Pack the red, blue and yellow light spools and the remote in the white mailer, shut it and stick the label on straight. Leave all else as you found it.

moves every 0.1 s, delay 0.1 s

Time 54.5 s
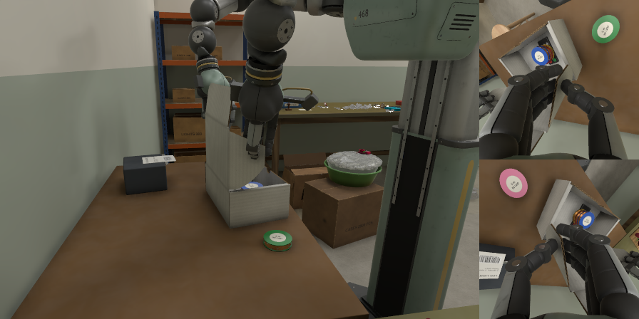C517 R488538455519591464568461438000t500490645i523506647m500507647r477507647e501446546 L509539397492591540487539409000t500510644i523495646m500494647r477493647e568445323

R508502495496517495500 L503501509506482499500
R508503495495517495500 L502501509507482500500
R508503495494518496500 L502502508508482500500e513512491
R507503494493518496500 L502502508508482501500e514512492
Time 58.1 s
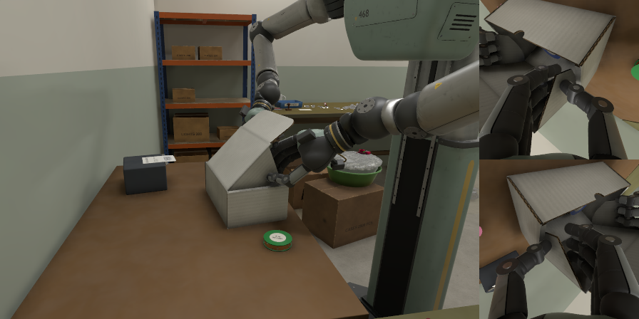C517 R504555453467559426553447434021t500479644i523518647m500518646r477518647e523472570 L519556408427558535502553415000t500510644i523494647m500493647r477493647e596482316

R501500501i500498500m500499500r500498500
R504497503t500497501i500499500m500500501r500499500
R508493506t500503500i500497499m500498499r500497499
R511488511t500506499m500498499
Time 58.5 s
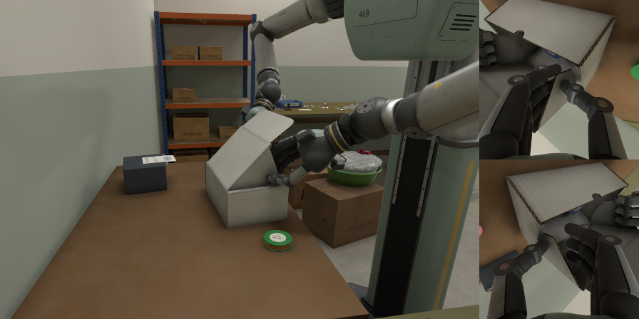C517 R505554454467559426553447434024t500476644i523516647m500518647r477516647e525471571 L519556408427558536502553416000t500510644i523494647m500493647r477493647e596482316

R513485516501499500500t500506499i500497499m500497499r500497499
R511489525506493501500t500499501i500500501m500500501r500500501
R509496529512485502500t500500502i500500501m500498501r500501501
R509500518517478501500t500502501
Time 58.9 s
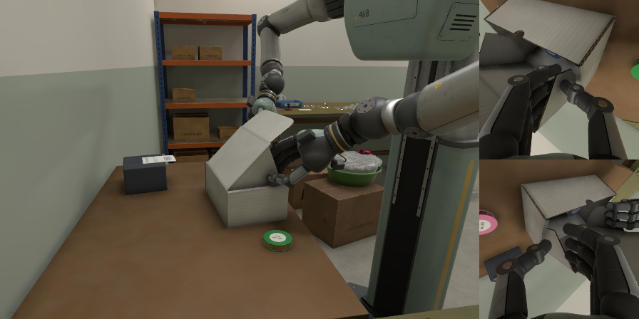C517 R510550463473565429560454435019t500479644i523515647m500516647r477515647e533463579 L519556408427558535502553415000t500510644i523494647m500493647r477493647e596482316

R512501503520474499500t500504501
R515497494520473496500t500503499i500498499m500498499r500497499
R519491490518473494500t500513495i500492497m500493497r500492497
R525486488516473492500t500501500i500499500m500501500r500499500e452487458
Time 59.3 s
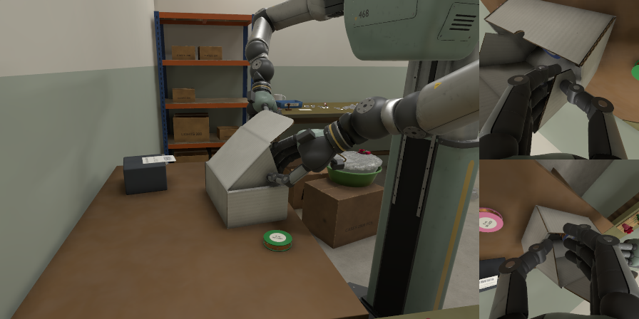C517 R517549463502583444581465452010t500484644i523513646m500512646r477513646e522459572 L519556408427558536502553416000t500510644i523494647m500493647r477493647e596482316

R531481487514473490500t500503499i500499500m500499500r500499500
R537478488512474488500t500497502i500504501m500504501r500503501
R541475487509474488500m500502501
R537471482503471491500
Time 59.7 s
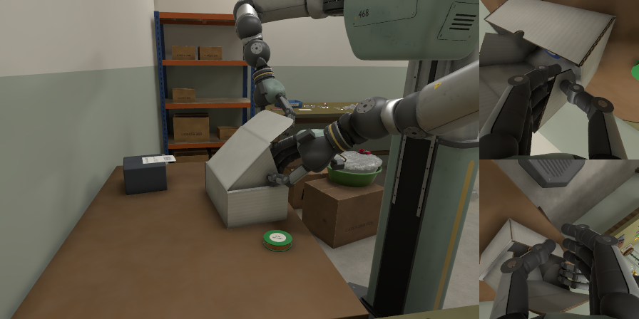C517 R535539457537587468589456484011t500485644i523514646m500514646r477513646e505453552 L519556408427558536502553415000t500510644i523494647m500493647r477493647e596482316

R531467475497467495500e474482449
R517466468492466498500e478479449
R502467463490467498500
R491476464492474496500
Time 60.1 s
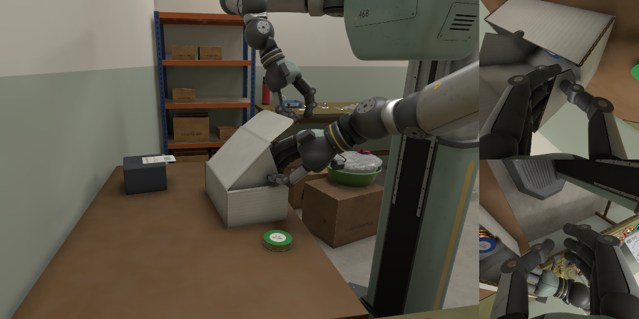C517 R541526445551583480585455527012t500484645i523515646m500514647r477514646e495445531 L519556408427558536502553415000t500510644i523494647m500493647r477492647e596482316

R485486469494481494500
R487499481497490495500
R491507492499496498500
R497507500
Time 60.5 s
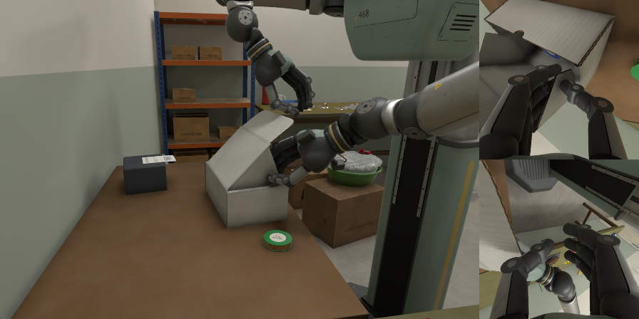C517 R535524436560579486575451545012t500484645i523515646m500514647r477514646e492444518 L519556408427558536501554416000t500510644i523494647m500493647r477492647e596482316

R500503501
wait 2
Lt500497499i500504498m500507497r500506497
Rt500499500 Lt500499500i500501499m500502499r500502499
Lt500501500i500499500m500499500r500499500
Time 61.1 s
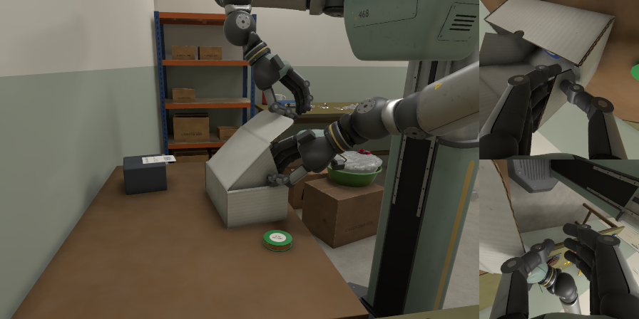C517 R535525436559579486575452545012t500484645i523515646m500514647r477514646e492445518 L519557408427558536502554416002t500511644i523493647m500491647r477490647e596482316

hold
Lt500501500i500499500m500499500
Rt500499501 Lt500502500r500499500
Lt500504500i500497499m500497499r500497499
Lt500509500i500492499m500492499r500492499
Rt500499500 Lt500512501i500490500m500491500r500492500
Lt500512501r500494500
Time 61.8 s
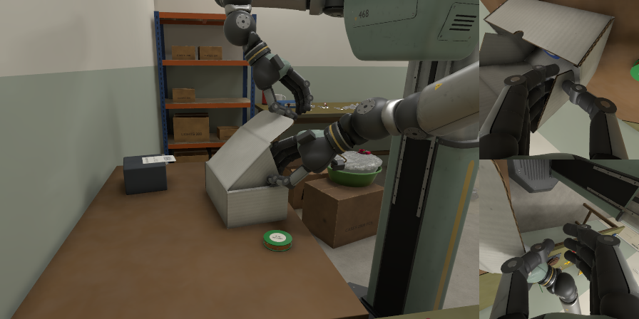C517 R535525436559579486575452545012t500484645i523515646m500514647r477514646e492445518 L519557408427558536502554416016t500518644i523486646m500485647r477484647e596482316

Lt500509501m500497500
Lt500507501
L502500500t500505501i500502500m500503500r500502500
L506496501t500499500i500502499m500502499r500501499
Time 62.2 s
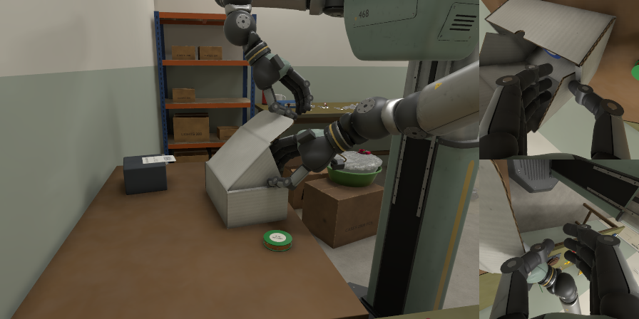C517 R535525436559579486575452545013t500484645i523515646m500514647r477514646e492445518 L519556408427558536501554416023t500523644i523482647m500482647r477482647e597482316

L511492501t500495499i500503499m500503499r500503499
L517486497
L521483490500499499500t500495499i500502500
Rt500498501 L510483476501497495500t500496499i500503500m500502500r500502500e521470487
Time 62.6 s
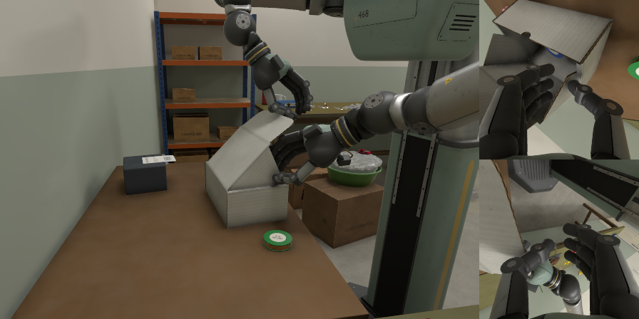C517 R535525436559579486575452545012t500484645i523515646m500514647r477514646e492445518 L525552407427559536502554416017t500520644i523485646m500485646r477484646e603479313

L492486464502496491500t500496499i500503499m500503499r500503499e514461487
R500500501 L472489466500496487500t500495499i500503499m500504499r500504499e490462492
L457493474497497484500t500503502i500499501m500499501r500499501e461468500
L446495484490502483500t500501502i500498501r500499501e433469510
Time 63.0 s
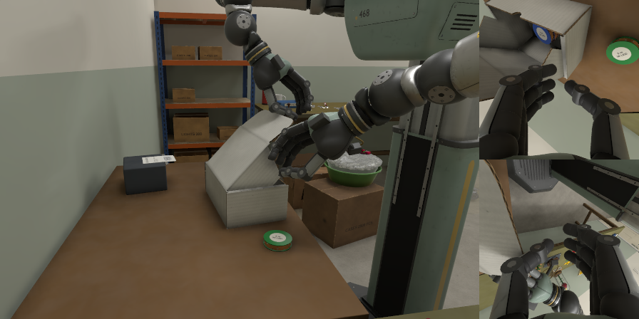C517 R535525436559579486575452544013t500483645i523515646m500514647r477514646e492444518 L516547392437571532516552416011t500516643i523488646m500488645r477487645e600463310

Rt500500499 L443499494484509483500t500497500i500502500m500501500r500501500e417471523
L442503505478519485500t500486494i500507497m500508497r500507497e408472538
L448508514475527487500t500499500i500499500m500499500r500499500e411476553
Rt500499500 L456512520475534489500t500503502e421482560
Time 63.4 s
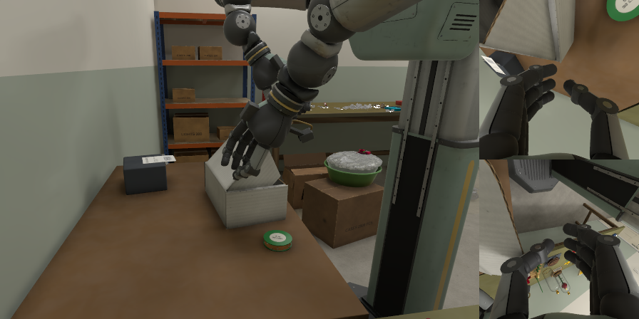C517 R535525436559579486575452545012t500484644i523515646m500514647r477514646e492444518 L492549392461590521501523403002t500510642i523490645m500490645r477489645e564452325

Rt500499501 L462516523477539491500i500495502r500496502e433488565
Rt500499501 L469519522481541492500e446494567
L473519522484541492500e455497568
L477520522487542492500
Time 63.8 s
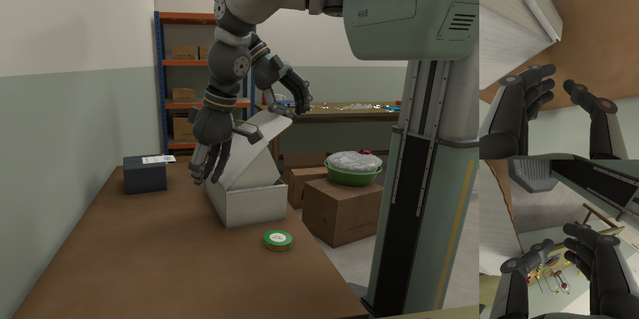C517 R535525436559579486575452545013t500484645i523515646m500514647r477514646e492445518 L479556400481598511452500413012t500516645i523486647m500486646r477485646e540449354

L481520521489542492500
L489521522491540492500e480520565
L498520521494534494500e488527550
L508516514497520496500e497520526
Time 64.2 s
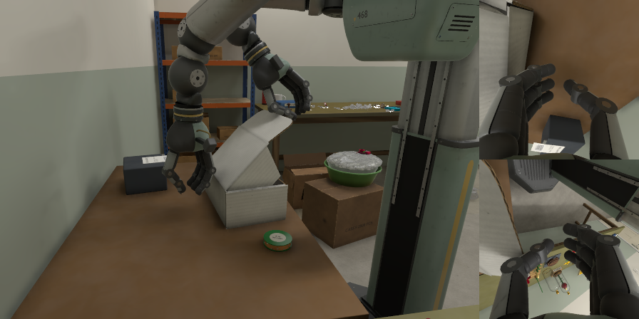C517 R535525436559579486575452545013t500483645i523515646m500514647r477514646e492445518 L472565409497600502410499456012t500516645i523486647m500486646r477485647e531456379

L513509507499508499500
L511505502
hold
hold
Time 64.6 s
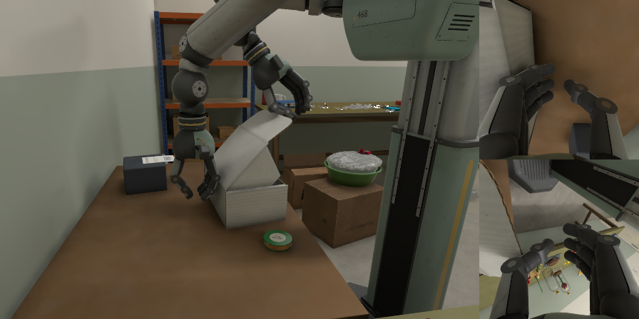C517 R535525436559579486575452545013t500484645i523515646m500514647r477514646e492444518 L476569412500600500405500468012t500516645i523486647m500486646r477485647e531457380

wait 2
L502499500
L502499499
Lm500499501
L502499499
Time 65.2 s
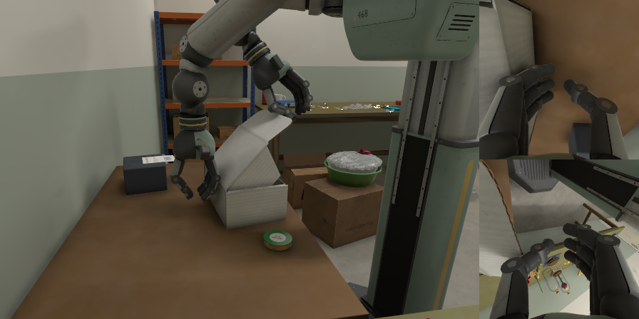C517 R535525436559579486575452545013t500484645i523515646m500514647r477514646e492444518 L476569412500600500405500467013t500516645i523486647m500485647r477485646e531457380

hold
L502499499
R502500500500500501500t500500499
R503505499498503506500
R504512498496506513500 L503499500
R504517498495506516500 Li500499500
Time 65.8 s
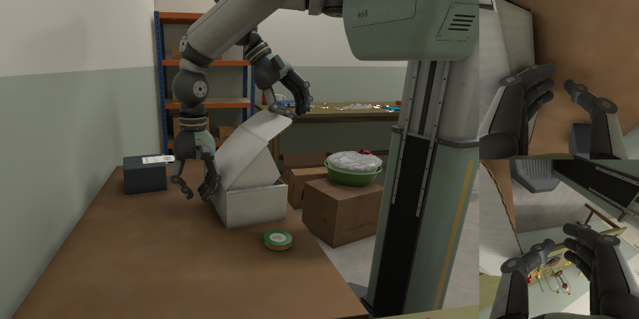C517 R535527436553583482580458543011t500486644i523515646m500514647r477514646e493445521 L476569412500600500405500467013t500516645i523486647m500485647r477486646e531457380

R503519498495506515500t500497501 L504500501
R503521497495506513500t500495502
R502523497496506513500e499509498 L504501501
R501524497496506511500t500492503e499511496 Li500497500
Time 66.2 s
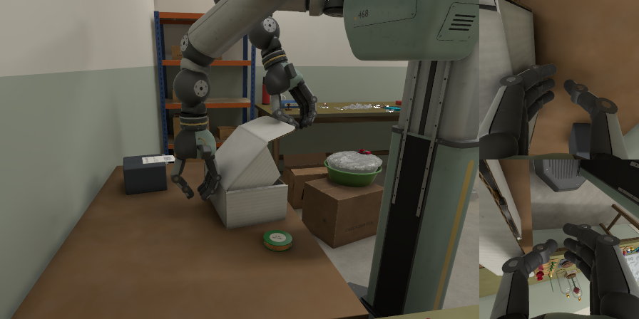C517 R537537435530591471591482537008t500488643i523515646m500514647r477514646e493448522 L476569412500600500405500467012t500516645i523487646m500486647r477487646e531457379

R502524497496505510500t500492503 Lm500499499
R502525498497504510500t500492502 L502500501i500496501r500498501
R501527498497504510500 L501501500i500496501m500498500
R498525497497503508500 Li500496501
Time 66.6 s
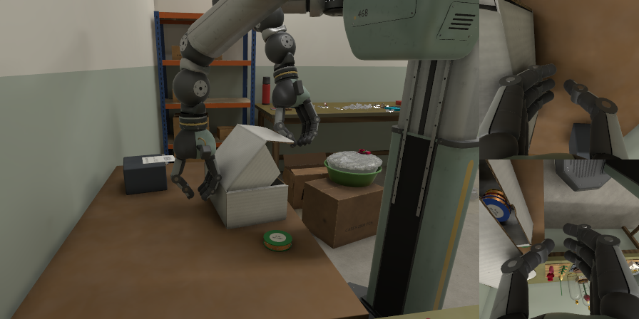C517 R537547434513593465595498531015t500482646i523515646m500514647r477514646e492456519 L476569412500600500405501468012t500516645i523486646m500486646r477485647e531457380

R496523497498503506500 L501500500
R497515498499502504500t500499500 L501500500i500497501r500500499
R499506499
Rt500501500 Lm500501500
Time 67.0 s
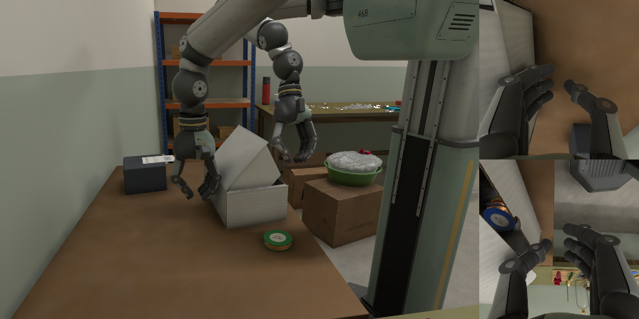C517 R535554434506593463596505529016t500480646i523515646m500514647r477514646e493461518 L476569412500600500405500468013t500516645i523484647m500485646r477485647e531457380

Rt500501500
R500500499t500502500 L502499500499500501500i500499500
R495506497t500502500 L503495501498500505500
R488512495500500499500t500502500 L505489501497500509500
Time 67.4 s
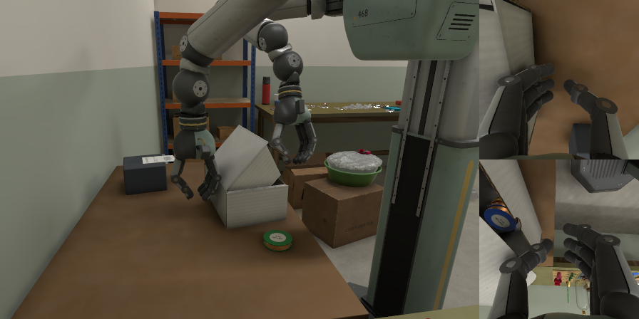C517 R533556433506593463596505529013t500483645i523515646m500514647r477514646e493462518 L476568412496600498405495468012t500516645i523485647m500486646r477486646e531456379

R487512495500499498500 L509486502497499511500
R490509496501499497500 L511485503496499511500i500499501r500500501
R492506497501499496500 L511487503497500509500
R494503497501498496500 L511488503497500508500r500499501
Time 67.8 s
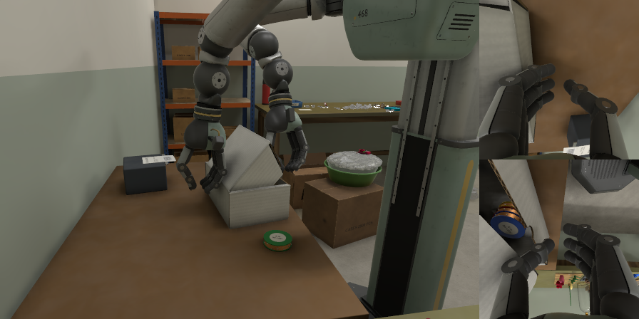C517 R529559432510593464595501530012t500484645i523515646m500514647r477514646e493464520 L479563413483598494407482468012t500516645i523486647m500487646r477487646e533450372

R496502498501498496500t500500499 L511491503498500507500m500499500
R498502499501499497500 L511491504498500507500
R501503500 L510490503496500512500m500498501r500497501
R503505500t500498500 L509490502494500517500i500497500m500497501
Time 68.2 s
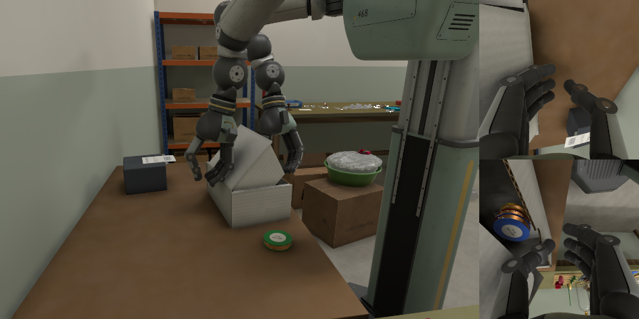C517 R528561431514593465595498531011t500486644i523515646m500514647r477514646e494464520 L482559414470595490410468469011t500516645i523486647m500487646r477487647e533447370

R504506501e500501495 L507493501494500517500
R503506501t500497501e500501496 L507497502494500516500r500497500
R503505500t500496501 L507499502495500515500
R502504500 L507501502495500514500
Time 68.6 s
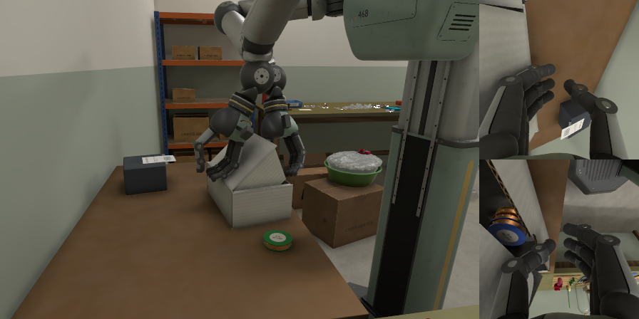C517 R529563432514593465595498531010t500486644i523515646m500514647r477514646e494465519 L483556414448584482421445473012t500516645i523486647m500486647r477486647e532446373

R502504500t500495502 L506502502496500512500m500497500
R503503501 L505504501497500509500
R504501501t500495502 L504506501498500506500
R505499501t500495501 L504507501m500497501r500497500
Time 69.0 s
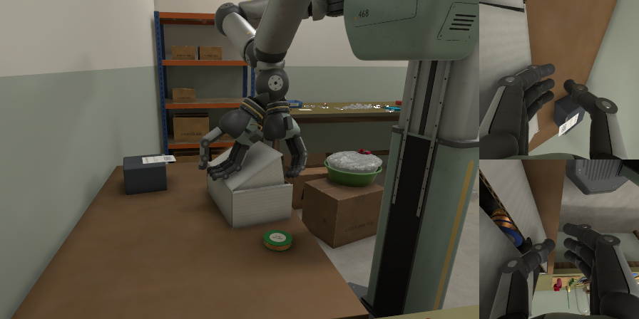C517 R531564433514593465595497531013t500484645i523515646m500514647r477514646e494466519 L484556415439576479428435475012t500516645i523485647m500486646r477486647e532448376

R509497502t500496501
R512496503 L503507500
R509497502
Rt500500499 L502506500
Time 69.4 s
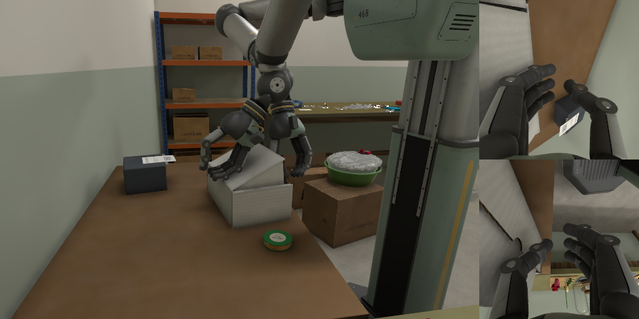C517 R534563434514593465595497531015t500481646i523515646m500514647r477514646e494466519 L484556415439576479428435475011t500516645i523487646m500487646r477487646e531449377

Rt500502499 Lr500495501
Rt500503499 Li500496501r500494502
R501499500t500500499i500502501m500502500r500503501 L502505500m500495501
R505499504t500496500i500505500m500506500r500506500 L504499499500499498500
R510498509t500495500i500506500m500506500r500507500 L507491499502498494500
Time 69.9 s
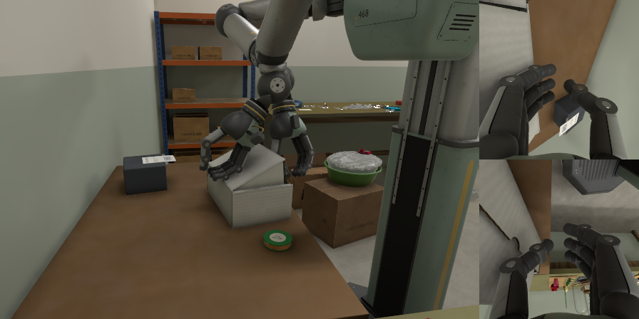C517 R535563435514593465595497531019t500481645i523517647m500518647r477517647e494466520 L485556415442579480426438474014t500516645i523484647m500484647r477484647e532448376

R508493520500499499500 L514484502503498491500i500498501r500495501e503483492
R502485529500498498500 L523481506504499488500i500501500m500501500r500501500
R489473528500496496500m500501500r500501500 L528482510505499486500m500503499r500503499
R476463521501495494500t500499500 L529484512506499485500
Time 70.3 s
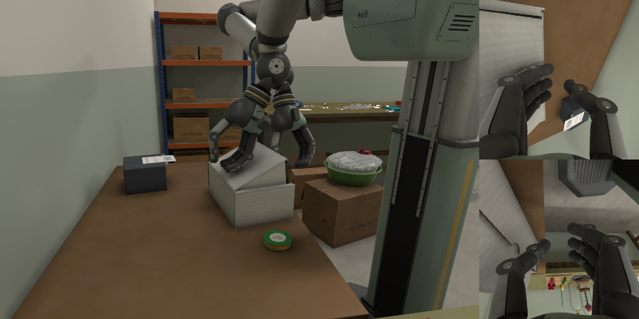C517 R535557445518592465594494534025t500478645i523521647m500521647r477521647e496461532 L494549417455588484417452470014t500516645i523484647m500484647r477483647e533441372

R466461514e507466528 L529487511506500483500
R459464512500500502500e508468525 L529490510507500481500i500501500m500501500r500501500
R455474512500502509500 L527500508507500483500r500501500
R453483513499503514500 L523511507506500486500
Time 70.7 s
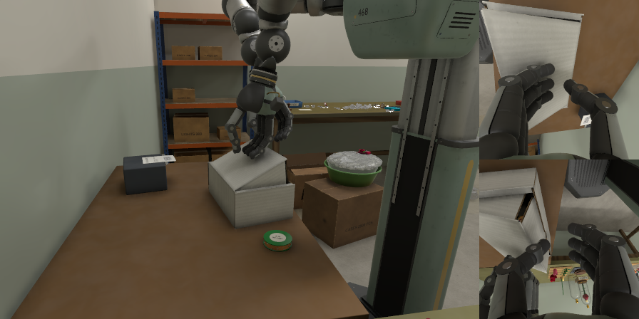C517 R515541452514593465594499535025t500477645i523521647m500521647r477521647e500448544 L508547423482598494408481466013t500516645i523485647m500485646r477485647e535440366

R451493512498503520500 L514516505504500490500
R450502512498504524500 L508518503502500493500
R451510513497505526500 L504519501502500495500
R453515514497505527500e512516518 L503517500502500496500
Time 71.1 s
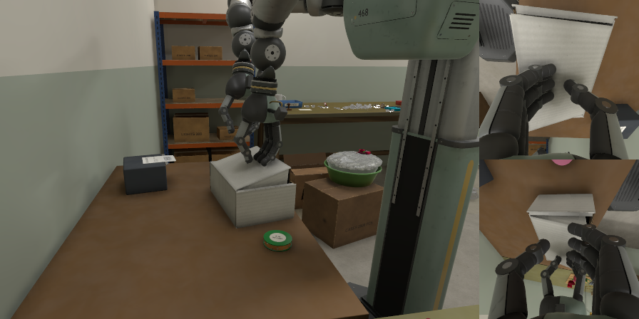C517 R495542457484591462591528530025t500477645i523521647m500521647r477521647e505449553 L511554424492600497407491465012t500516645i523487646m500486646r477486646e535446366

R455520515497505529500e513521519 L502515499501500497500i500498500
R456523514496505529500e517530521 L501512499501500497500
R462522514496505525500e520536520 L501508499
R468521513497505522500e519539515 L501505499501500499500
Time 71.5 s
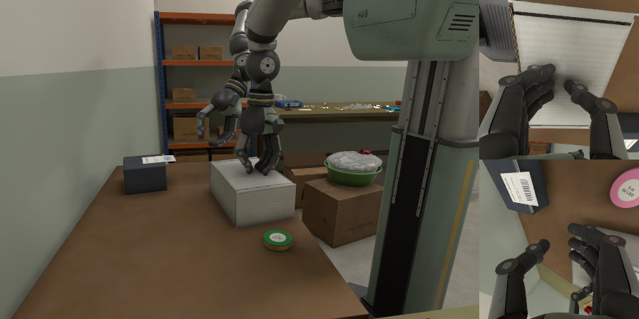C517 R475550463448576461575563521025t500477645i523521647m500521647r477521647e512460561 L511559424496600498406496465012t500516645i523485646m500486646r477486646e534450366

R470521511497504521500e515539507 L501502499t500503500i500497500m500497500r500497500
R472523508496503520500e510543496 L499495498t500507500i500493500m500493500r500493500
R475523504495503520500e505544487 L495487495500500499500t500512500i500490500m500490500r500490500
R483518501496502516500 L482482488501500497500t500513500i500489500m500489500r500489500
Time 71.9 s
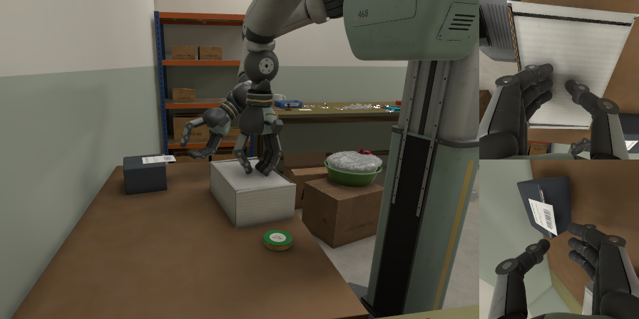C517 R460560467425553461552584514025t500477645i523521647m500521647r477521647e516477561 L509556423498600499406498465027t500523645i523478646m500479646r477478646e535448365

R491511498497501511500 L470482482502500496500t500512500i500490500m500489500r500489500
R497506497498500506500 L463485477502500496500t500511500i500490500m500489500r500489500e500488502
L459488474502500495500t500511500i500489500m500489500r500489500e498492506
L461491476502500495500t500511500i500489500m500488500r500489500e496498511
